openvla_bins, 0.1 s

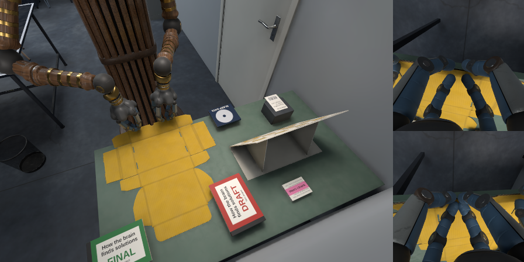R -317 -23 1002, 23 61 76, 90 16 -40, 10, tips 0 -20 179, 13 -1 181, 1 10 181, -11 -1 181. L -173 -78 1036, -8 73 67, 34 -61 71, 25, tips 0 22 180, 22 0 179, 0 -22 179, -22 0 178. Base. Camera 849, -2 -58 -81

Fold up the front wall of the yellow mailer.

128 128 128 128 128 128 0 128 126 130 132 128 131 129 135 132 121 127 132 128 128 129 128 128 128 32 128 128 128 128 128 128 128 128 128 128 128 128 128 128 128
